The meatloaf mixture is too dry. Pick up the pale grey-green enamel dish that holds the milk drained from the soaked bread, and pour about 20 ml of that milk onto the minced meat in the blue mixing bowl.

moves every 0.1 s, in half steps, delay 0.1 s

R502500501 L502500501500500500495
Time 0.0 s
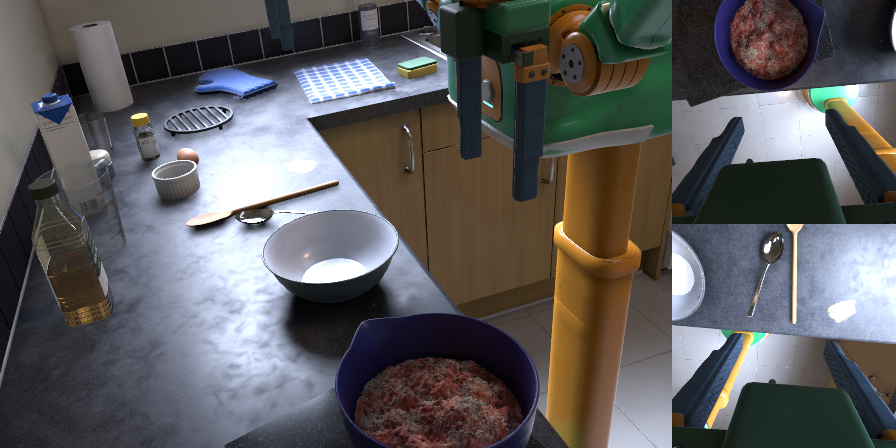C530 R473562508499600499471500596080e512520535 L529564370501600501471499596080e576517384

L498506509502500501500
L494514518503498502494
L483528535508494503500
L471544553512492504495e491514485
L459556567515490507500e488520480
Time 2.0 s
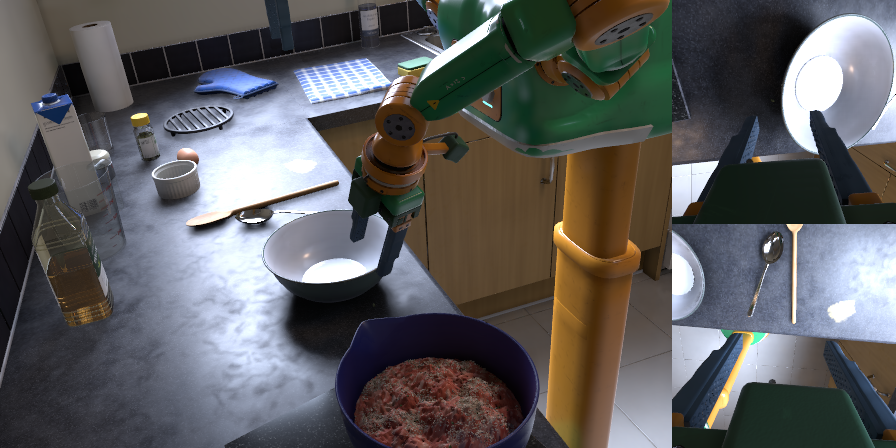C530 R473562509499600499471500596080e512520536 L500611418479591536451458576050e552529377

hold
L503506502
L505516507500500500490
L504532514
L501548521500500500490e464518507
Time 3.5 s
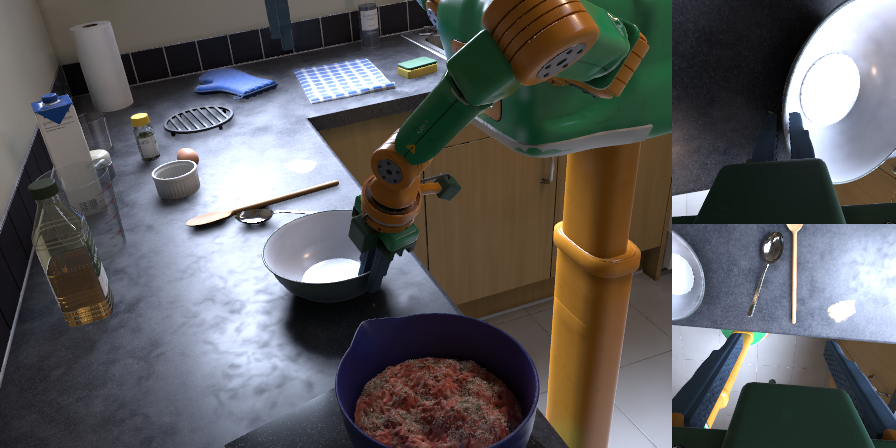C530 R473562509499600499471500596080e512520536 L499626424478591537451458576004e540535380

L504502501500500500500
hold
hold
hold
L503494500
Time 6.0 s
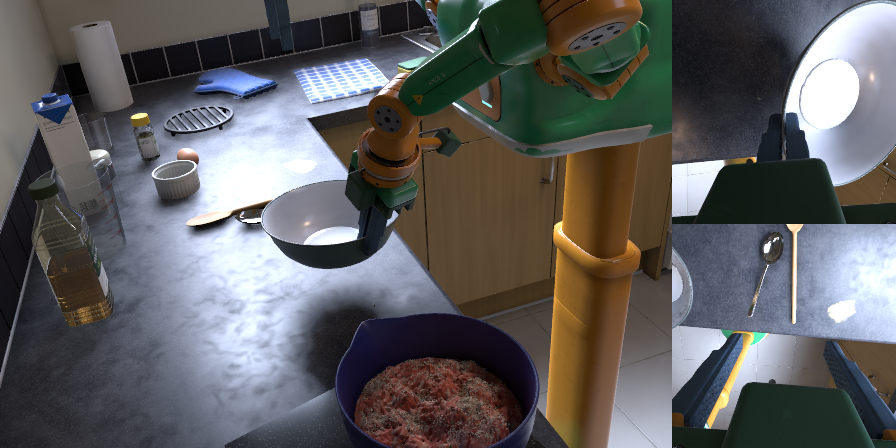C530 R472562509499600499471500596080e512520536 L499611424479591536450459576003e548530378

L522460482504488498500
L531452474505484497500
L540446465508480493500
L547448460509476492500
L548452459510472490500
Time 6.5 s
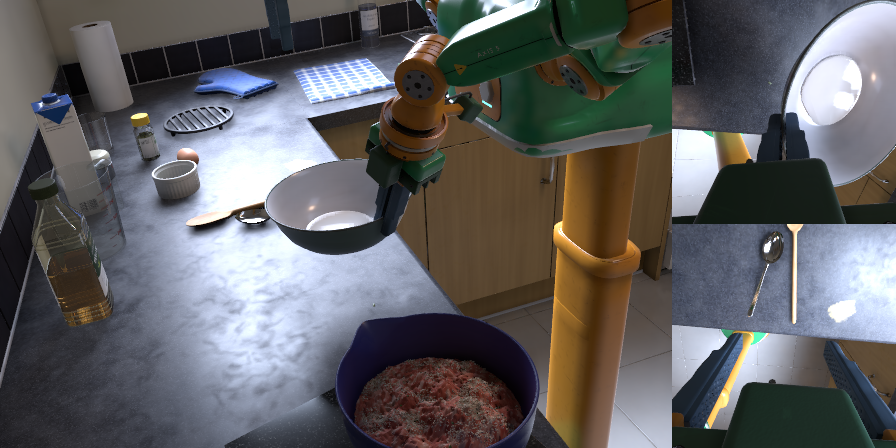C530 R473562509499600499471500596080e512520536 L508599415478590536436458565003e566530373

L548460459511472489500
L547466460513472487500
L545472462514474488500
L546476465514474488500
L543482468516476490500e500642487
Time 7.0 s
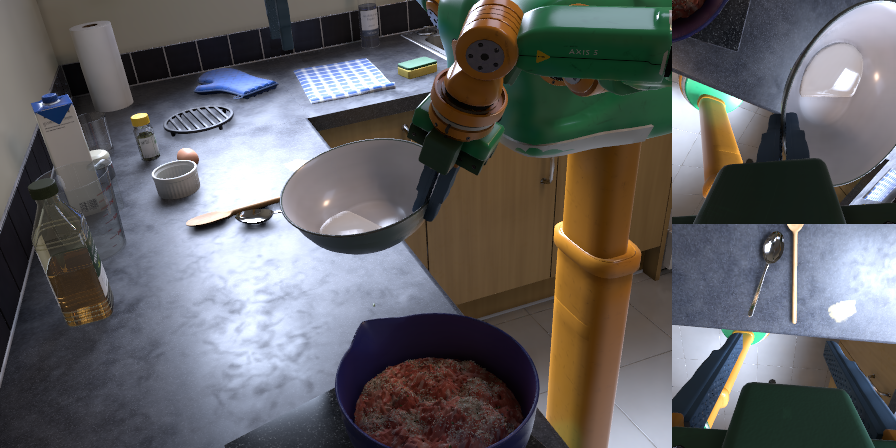C530 R473562508499600499471501596080e512520536 L518590406478589540420460545003e579542369

L541486471516478490500e482632496
L539490470519476489500e494594508
L538490471519476489500e507550511
L537492473519478489500e515532510
L537492473517478491500e515522510
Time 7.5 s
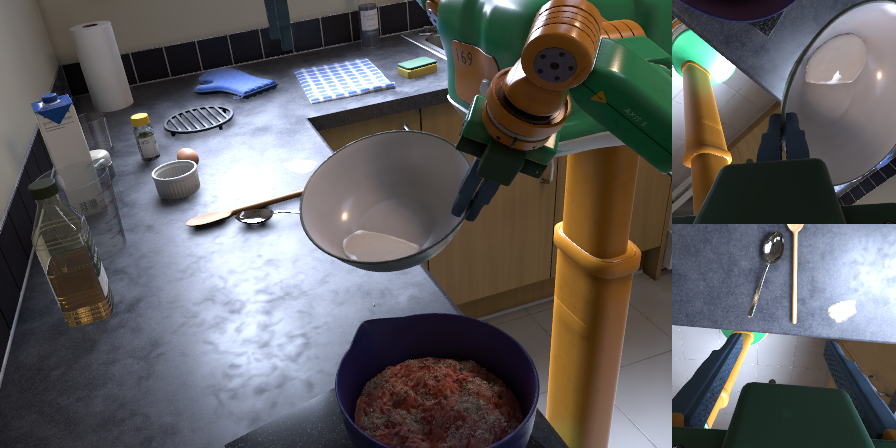C530 R472562508499600499471500596080e512520536 L528587396476584549409463517003e580570369

L532492472519478492500e524512509
L528492474521478493500e534500509
L526492477519480495500e537492509
L523494480517482495500e532490508
L521494483515486497500e525492507
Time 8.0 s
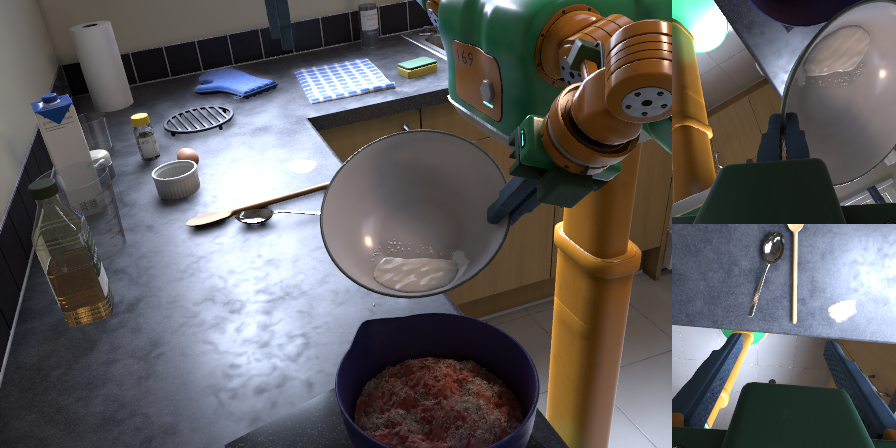C530 R473562508499600499471500596080e512520535 L534585389471577557405468495003e586572371

L517494485514488498500e521492506
L511496489511490499500e515492504
L509498492508492499500e510496503
L505496497507494501500e506498502
L504496501
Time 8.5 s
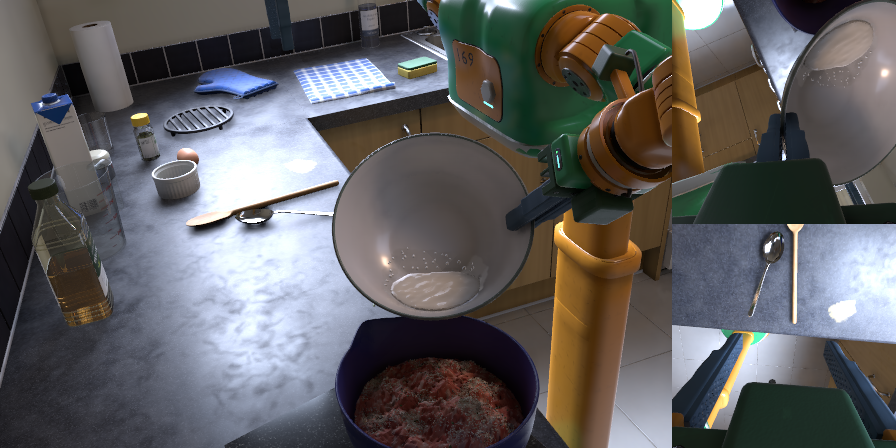C530 R473562508499600500471500596080e512520535 L538585385467571562406472482003e591570373

hold
L503498502
hold
hold
L500496503502500504500
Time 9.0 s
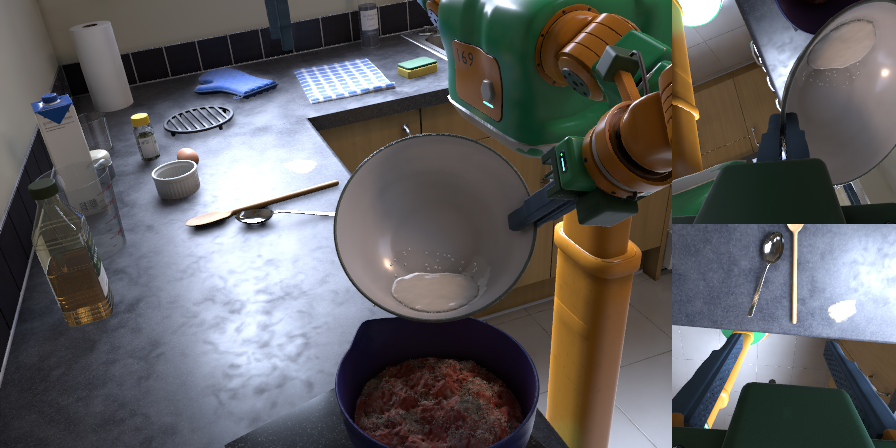C530 R473562508499600500471500596080e512520535 L538585385467571563406473481003e591570373

hold
hold
hold
hold
hold
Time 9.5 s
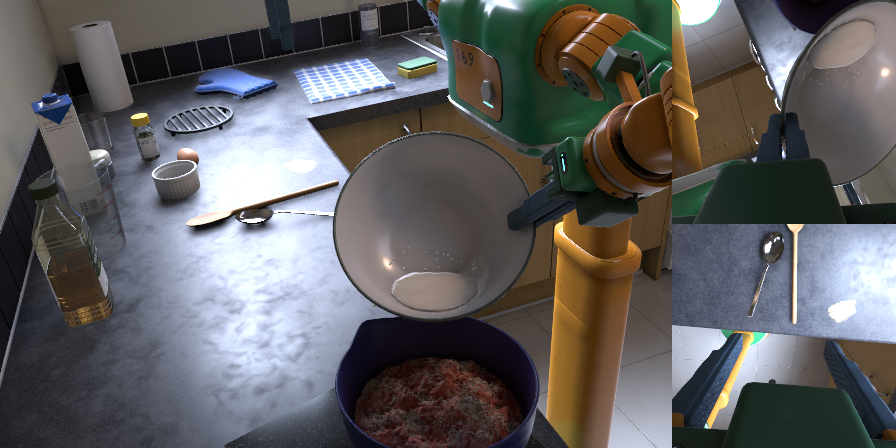C530 R473562508499600500471500596080e512520535 L538585385467570563406472481003e591570373

L503498502
hold
hold
hold
hold
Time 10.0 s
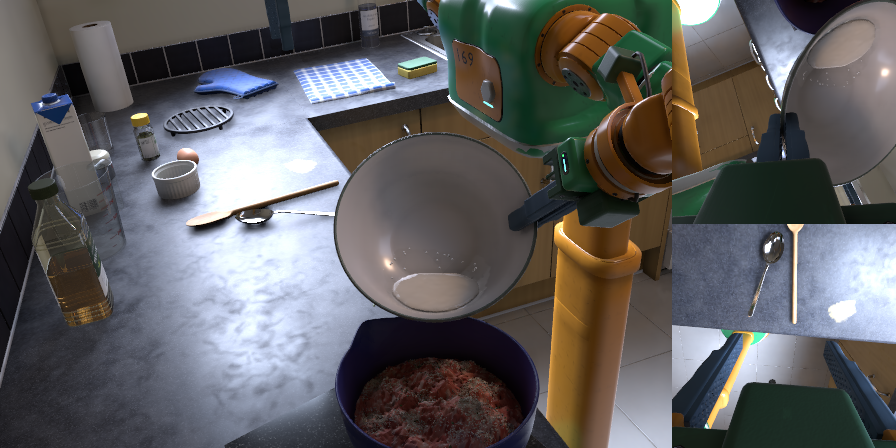C530 R473562508499600500471500596080e512520535 L538585385467570563406472481003e591570373

hold
hold
hold
L500496503503500502500
L500496500506500502500
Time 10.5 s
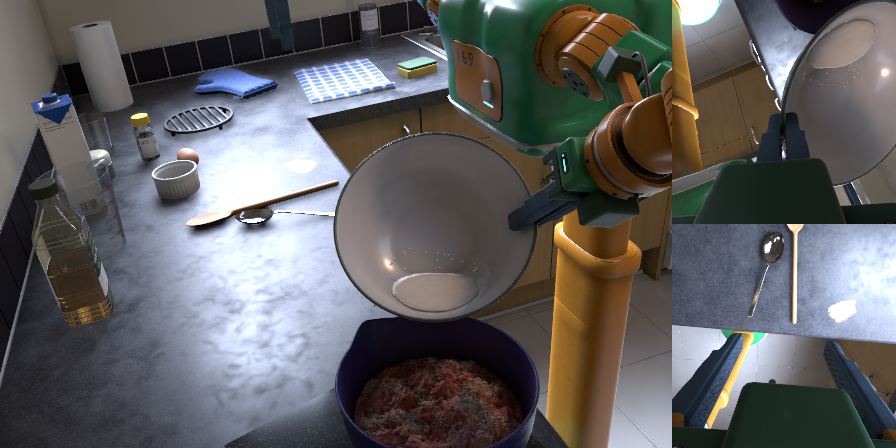C530 R473562508499600500471500596080e512520535 L538585385467570563406472481003e591570373

L501498498509500502500e504488498
L501498498510498500500
L501496496513498500500
L499496494514500501500
L499496494516500500500
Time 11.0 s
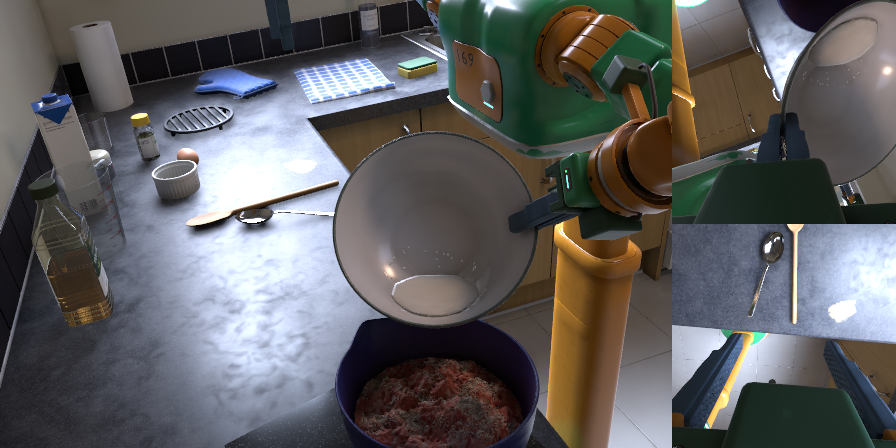C530 R473562508499600500471500596080e512520535 L538584383467564570406475478003e592568373

L501496496513498500500
L500496497510498500500
L500496497510500500500
L501494498510500500500
L501496498509500502500
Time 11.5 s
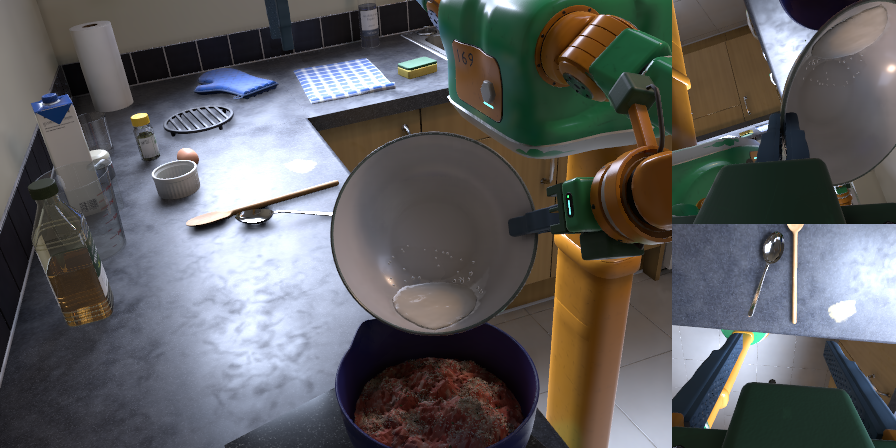C530 R473562508499600500471500596080e512520535 L537584382468556577405480476003e589566371

L501496498509500502500
L501496498507500501500
L500496500504500501500
L502496501504500501500
L502496501506500502500
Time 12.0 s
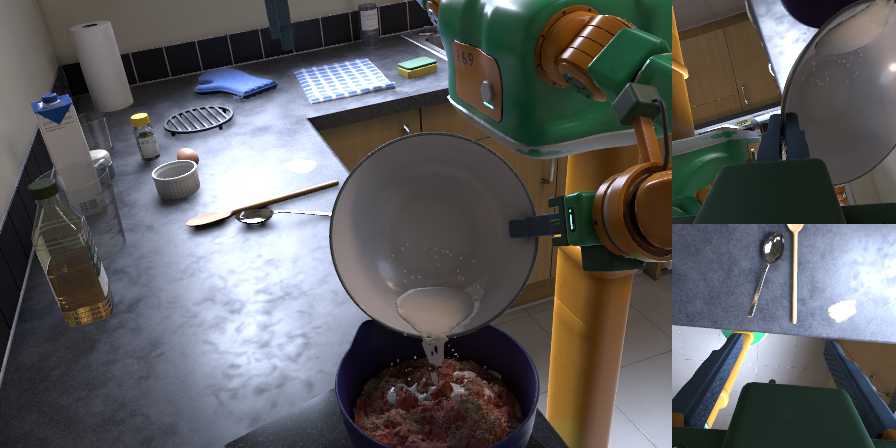C530 R473562508499600500471500596080e512520535 L537584380469551580405482474003e588564370

L500496500506500502500
L502496501504500501500
L502496501e498486496
L502496501503500502500e500488500
Le498492499
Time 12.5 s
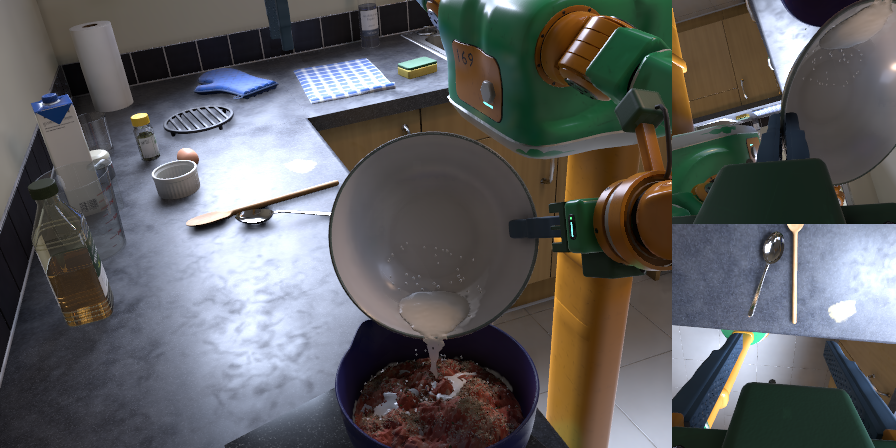C530 R473562508499600500471500596080e512520535 L537583380469548582405484474003e587561370

L500496503502500501500
L502498504
L502498507498500503500
L503500510492500504500
L504502514483500505500
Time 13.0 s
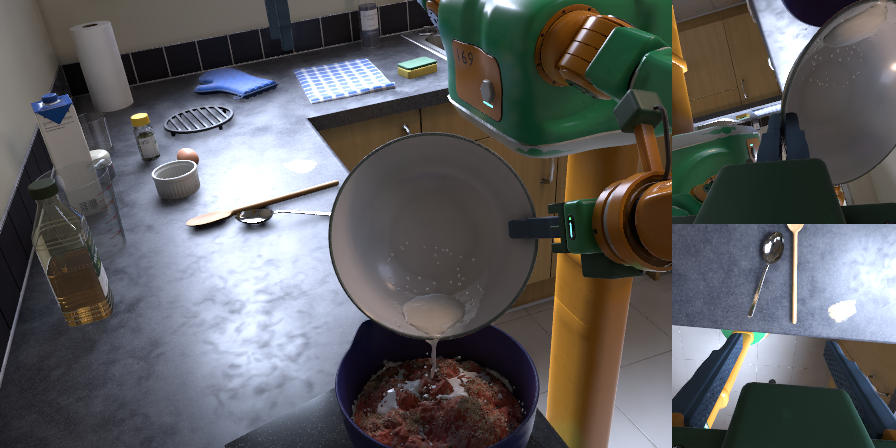C530 R473562508499600500471500596080e512520535 L537583380469550581405483474003e588561370

L506504518478500505500
L505502519475500506500
L504500518474502507500
L505498517478502508500
L503498512484500508500
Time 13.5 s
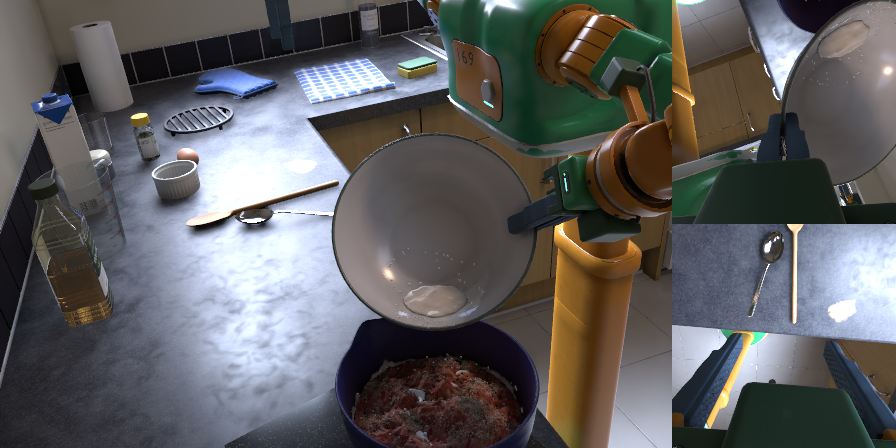C530 R473562508499600500471500596080e512520535 L538585384467567567406474479003e593566373

L504498508489500504500
L503498505
hold
L500498503500500503500
hold
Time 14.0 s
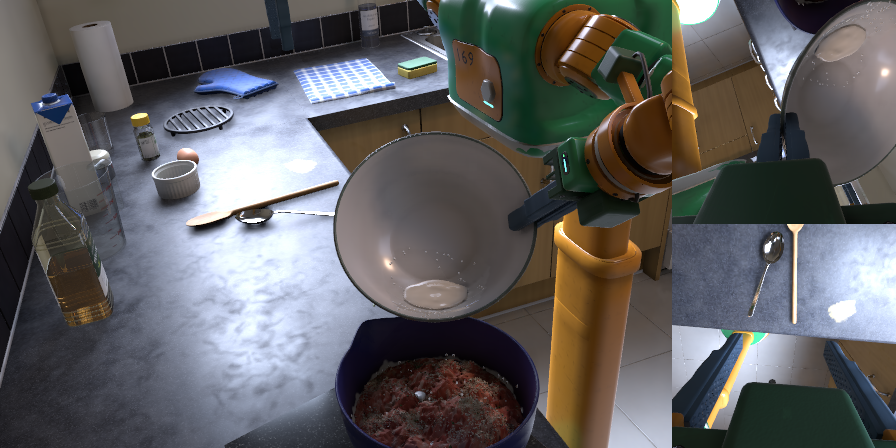C530 R473562508499600500471500596080e512520535 L538585385466570563406472481003e594566374

hold
hold
hold
L501496506
hold
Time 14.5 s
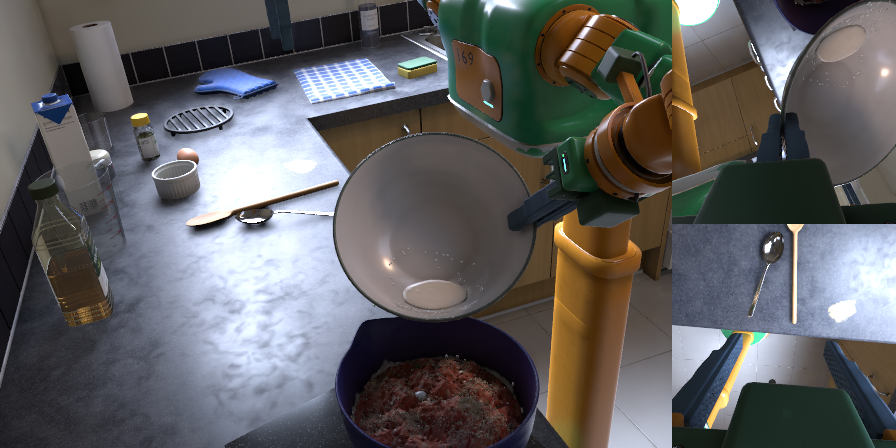C530 R473562508499600500471500596080e512520535 L538585385466570563406472481003e594566374

hold
hold
hold
hold
hold
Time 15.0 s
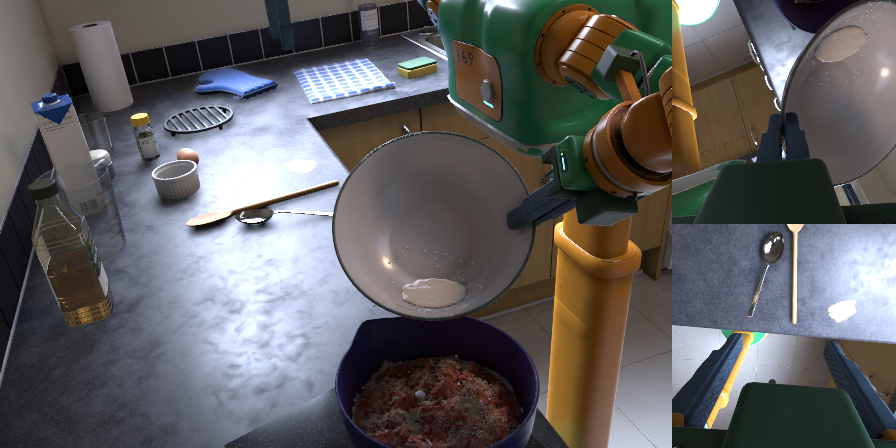C530 R473562508499600500471500596080e512520535 L538585385466570563406472481003e594566374

hold
hold
hold
hold
hold
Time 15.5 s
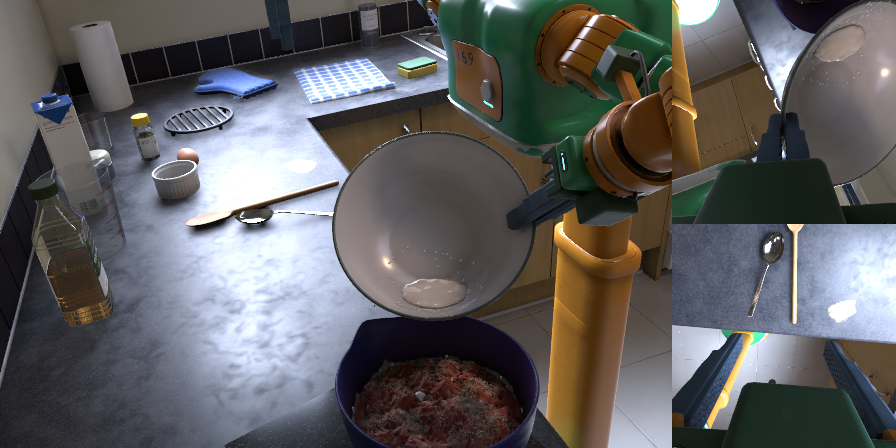C530 R473562508499600500471500596080e512520535 L538585385466570563406472481003e594566374

hold
hold
hold
L500496503503500502500
L502496501506500502500
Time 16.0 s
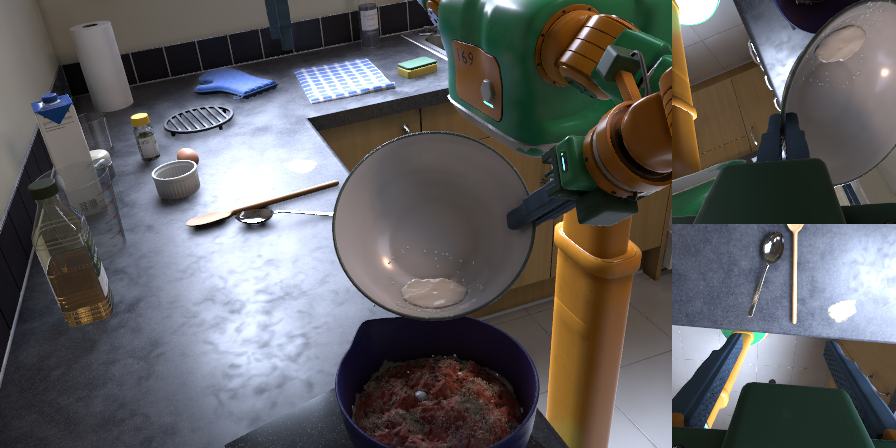C530 R473562508499600500471500596080e512520535 L538584385466570563406472480003e594566374

L501496498510500500500
L500498497511500499500
L500498497513500500500
L501496496514500501500
L501496496513500500500
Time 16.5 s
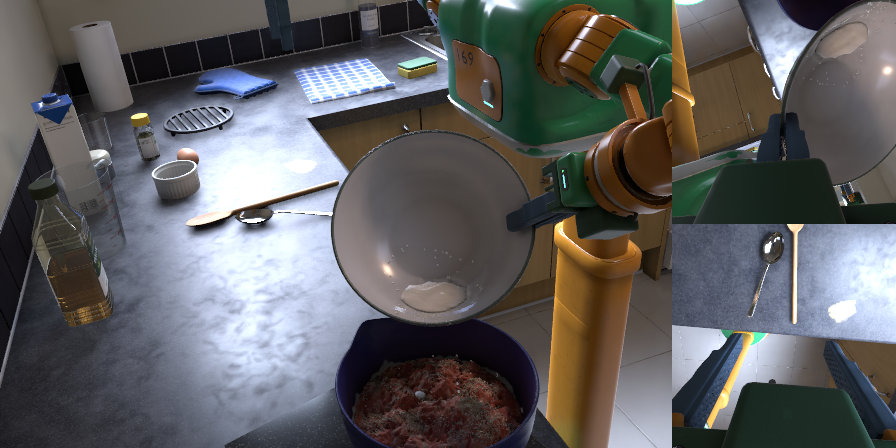C530 R473562508499600500471500596080e512520535 L537584384467563570406475478003e593565373

L501496496513500500500
L501496496512498501500
L500496497510498500500
L500496497508500499500
L501496498508500499500
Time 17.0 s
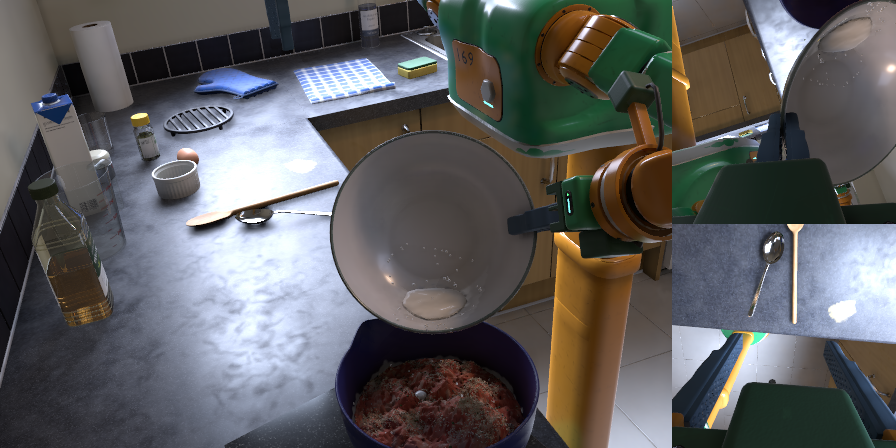C530 R473562508499600500471500596080e512520535 L537584382468556577405480475003e591564371

L501496498507500501500
L501496498506500502500
L500496500506500502500
L502496501506500502500
L502496501504500501500
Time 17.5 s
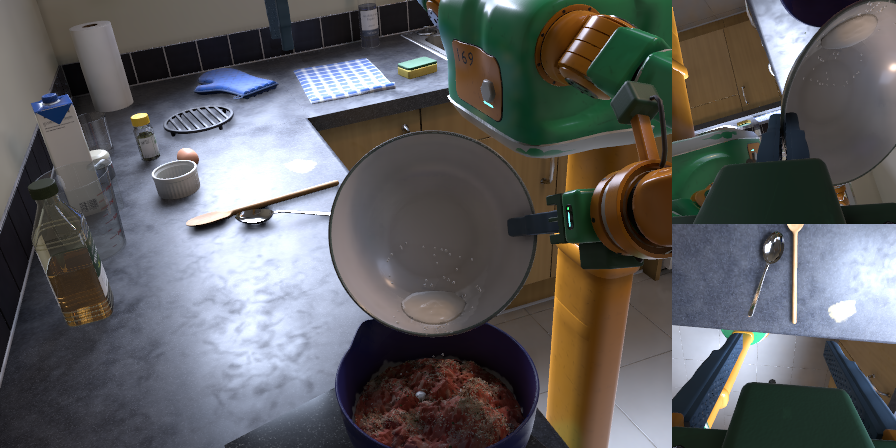C530 R473562508499600500471500596080e512520535 L537583381469551580405482474003e589562370

L502496501504500501500
L502496501504500501500
L502496501
L502498501502500501500
L502498501503500502500
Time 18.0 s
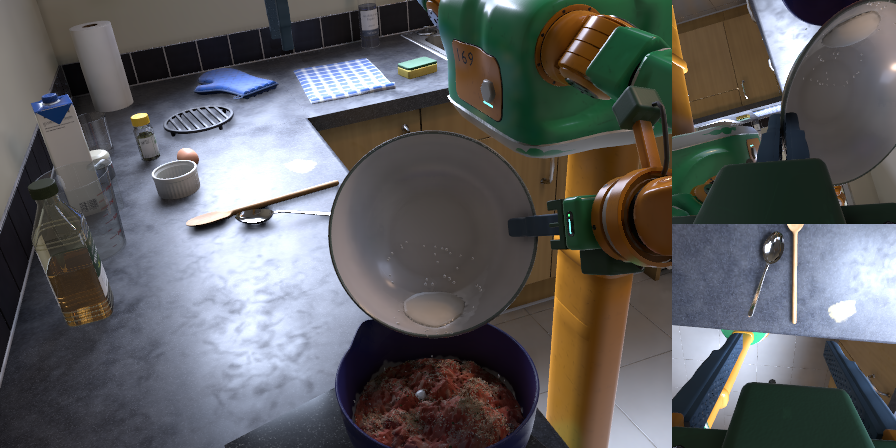C530 R473562508499600500471500596080e512520535 L537583380469549582405484474003e588561370

hold
hold
L502498507496500502500
L503500510492500504500
L503502515485500506500
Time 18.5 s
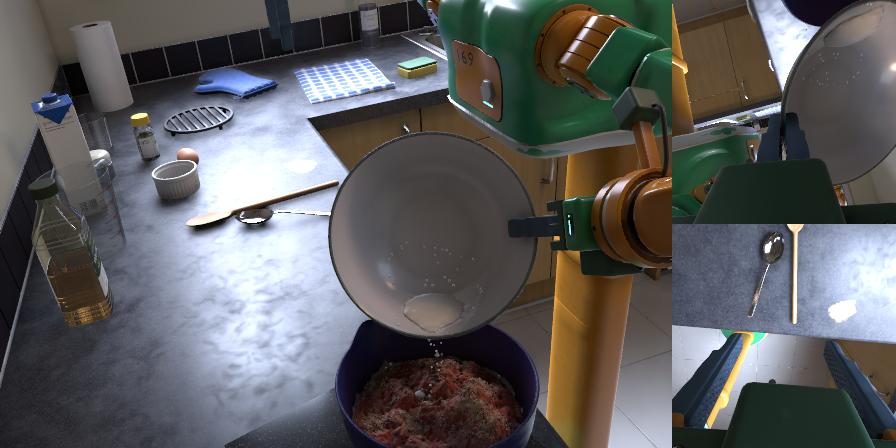C530 R473562508499600500471500596080e512520535 L537583380469550581405484474003e588561370

L504502518479500507500
L505500519475500506500
L505500517474500507500
L504500514478502505500
L503498512483502505500
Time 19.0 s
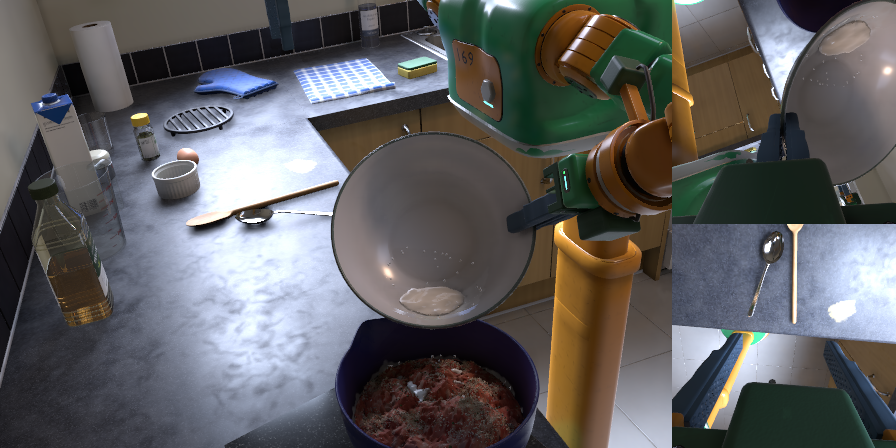C530 R473562508499600500471500596080e512520535 L537585384467566567406475478003e593566373

L503496510491500505500
L502496507496500505500
hold
hold
hold
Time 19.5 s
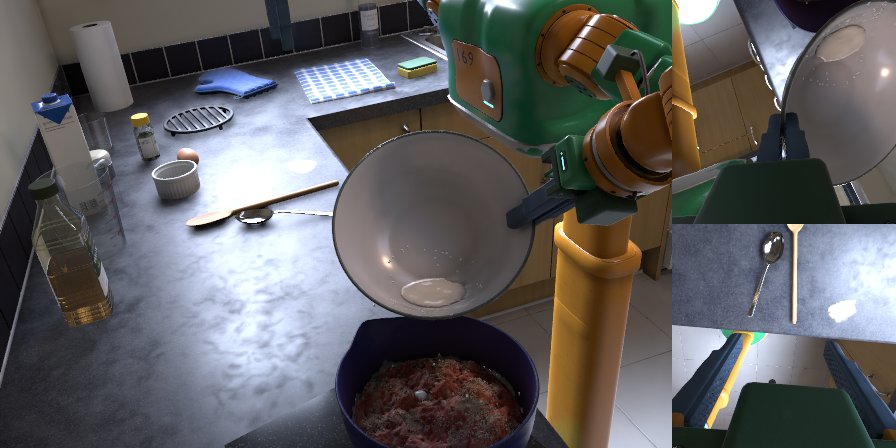C530 R473562508499600500471500596080e512520535 L538584385466570563406472481003e594567373

L502498501499500502500
hold
L502498504
hold
hold
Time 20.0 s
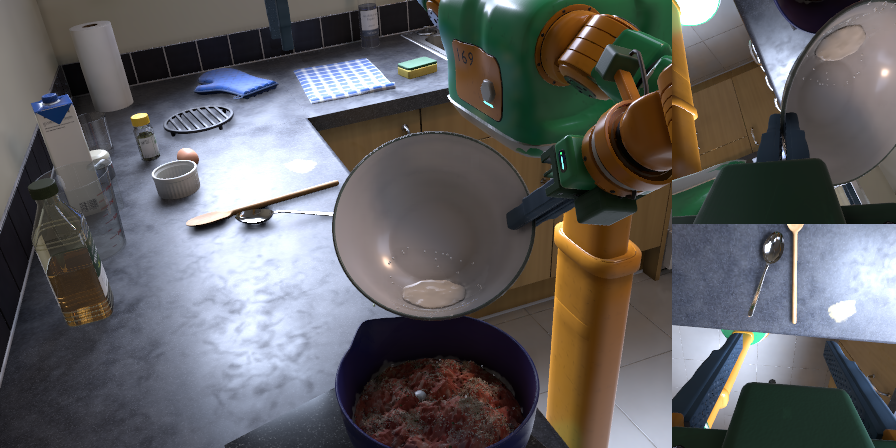C530 R473562508499600500471500596080e512520535 L538585385466570563406472481003e594567373

hold
hold
hold
hold
hold
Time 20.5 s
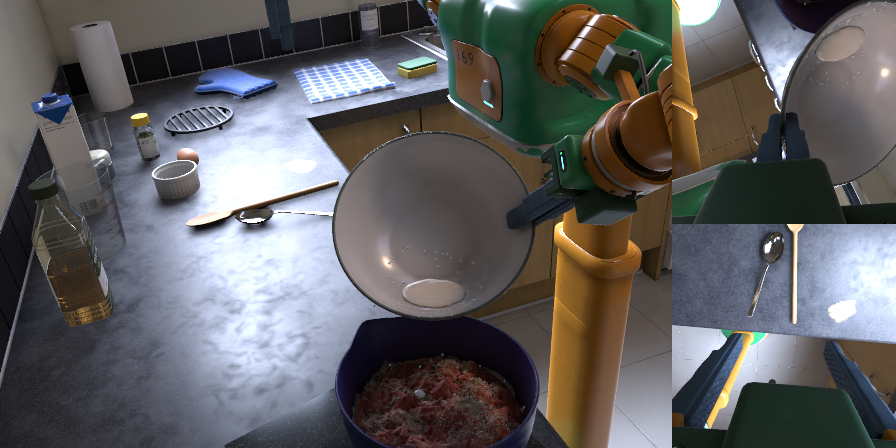C530 R473562508499600500471500596080e512520535 L538584385466570563406472481003e594567373

hold
hold
hold
hold
hold
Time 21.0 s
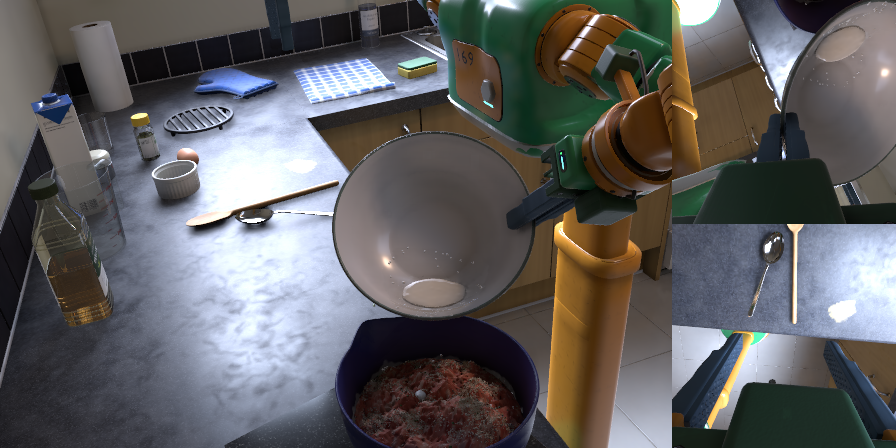C530 R473562508499600500471500596080e512520535 L538584385466570563406472481003e594567373

hold
hold
hold
hold
hold
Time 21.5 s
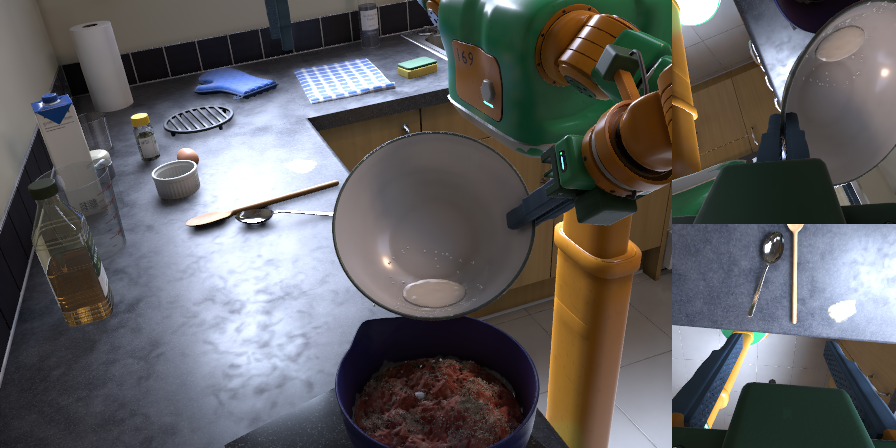C530 R473562508499600500471500596080e512520535 L538584385466570563406472481003e594567373

hold
hold
hold
hold
hold
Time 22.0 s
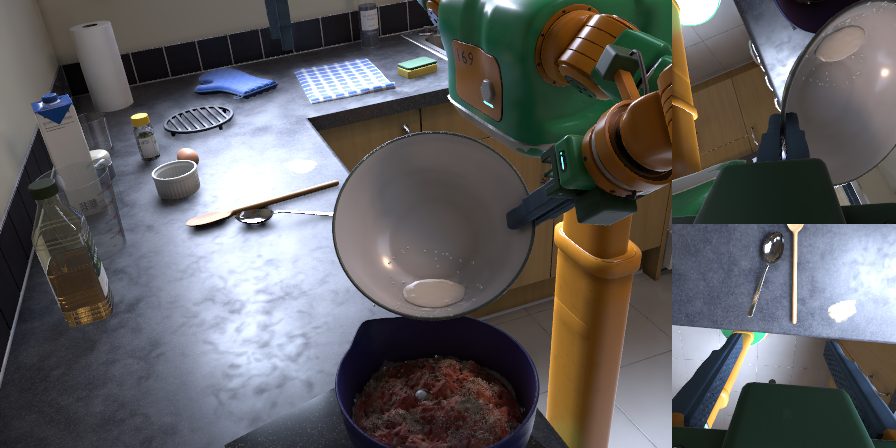C530 R473562508499600500471500596080e512520535 L538584385466570563406472481003e594567373

hold
hold
hold
hold
hold
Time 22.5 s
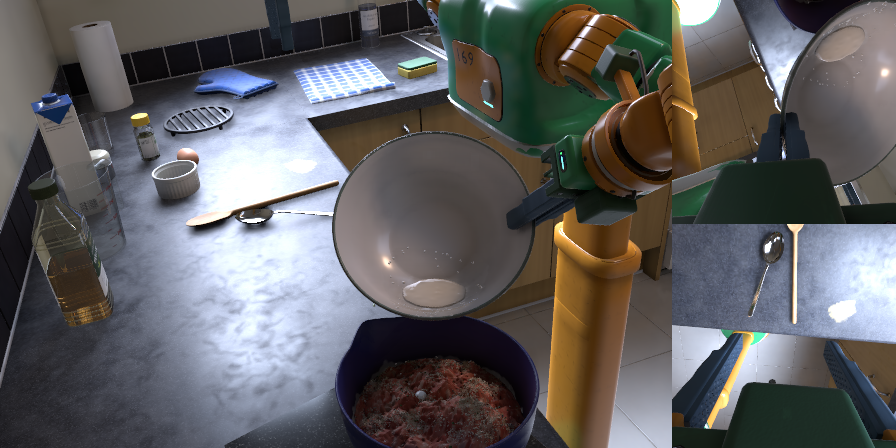C530 R473562508499600500471500596080e512520535 L538584385466570563406472481003e594567373

hold
hold
hold
hold
hold
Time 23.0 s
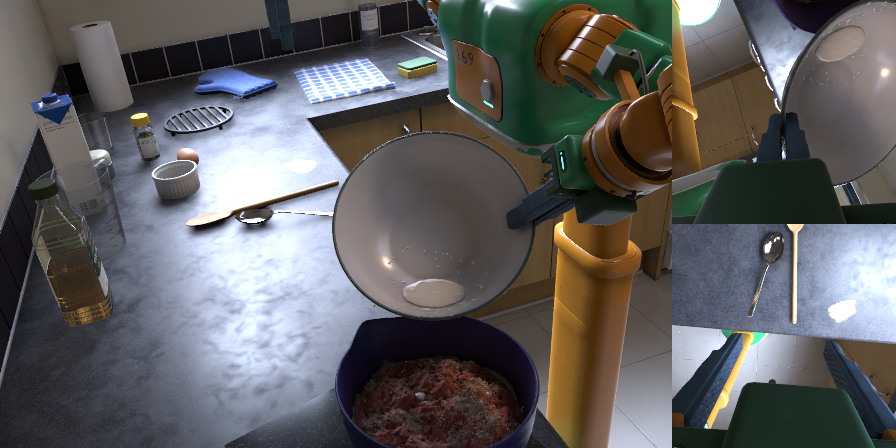C530 R473562508499600500471500596080e512520535 L538584385466570563406472481003e594567373

hold
hold
hold
hold
hold
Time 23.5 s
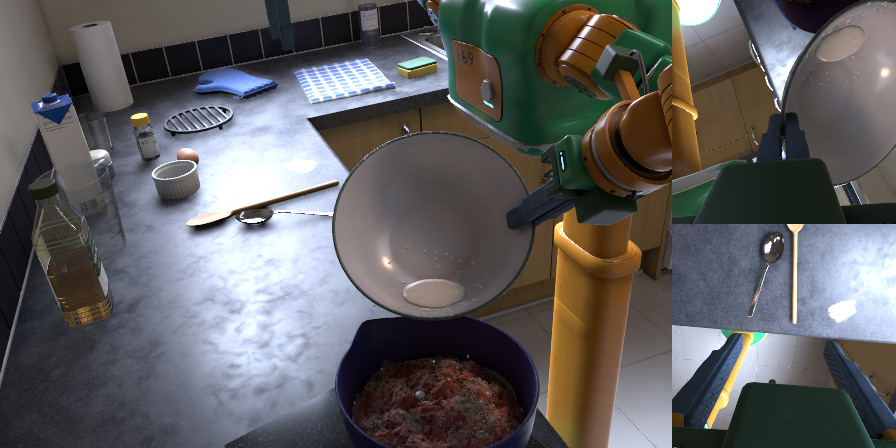C530 R473562508499600500471500596080e512520535 L538584385466570563406472481003e594567373

hold
hold
hold
hold
hold
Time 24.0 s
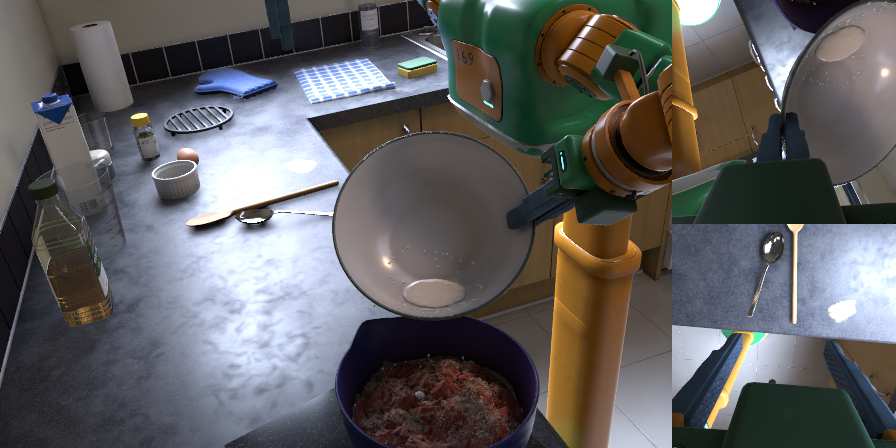C530 R473562508499600500471500596080e512520535 L538584385466570563406472481003e594567373

hold
hold
hold
hold
hold
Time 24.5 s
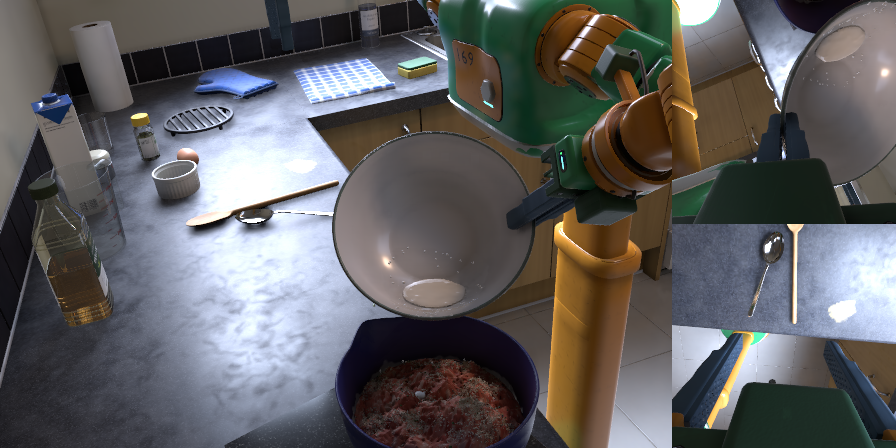C530 R473562508499600500471500596080e512520535 L538584385466570563406472481003e594567373

L499498504500502503500
L498498506498504503500
L496498512495506503500
L493498515489508504500
L489500520486512504500
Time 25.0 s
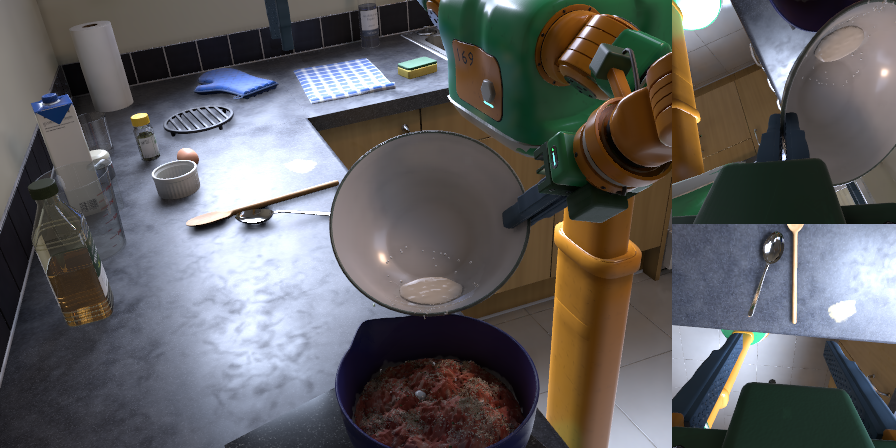C530 R473562508499600500471500596080e512520535 L536585387469573561405471486003e593566373

L484502523485516506500
L479502529483520509500
L475502531480522509500
L475502531480522509500
L472504532481522511500
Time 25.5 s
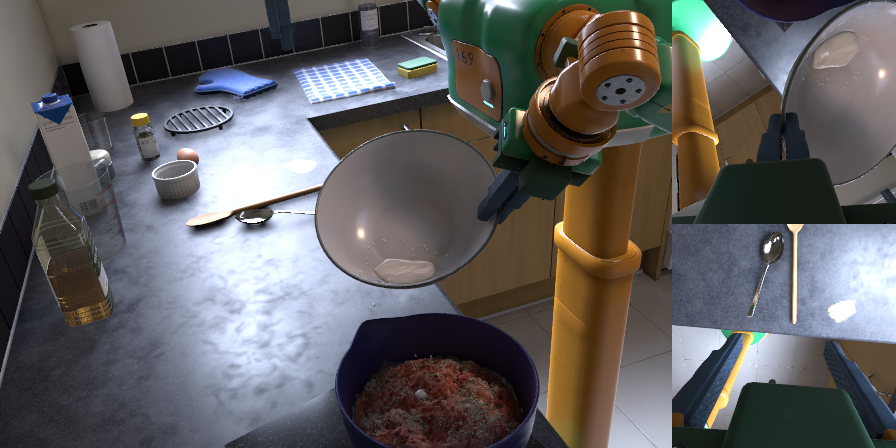C530 R473562508499600500471500596080e512520535 L531586393475581553406467507003e590563371

L471504533483524512500
L470506535484524513500
L467508535483524515500
L464510535484524513500
L463512537486524514500
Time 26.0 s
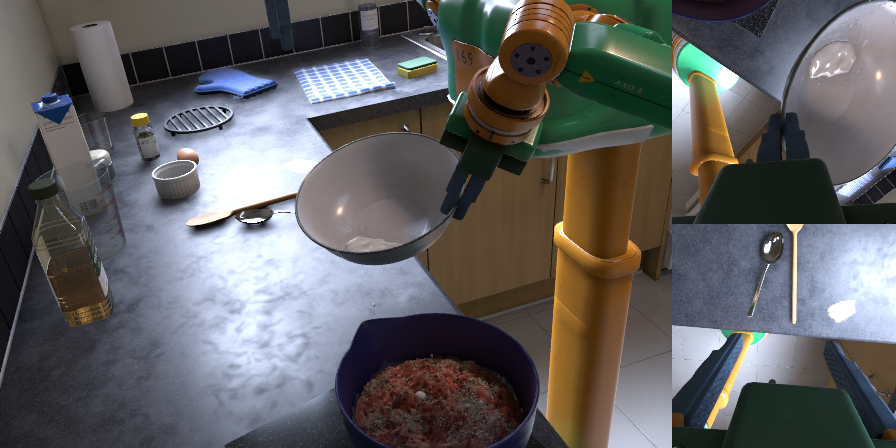C530 R473562508499600500471500596080e512520535 L522589402478588543415462535003e581555368

L462516539486526514500
L461520540488526516500
L458524543489526514500
L455530544490528515500
L454538545492528514500e437458512
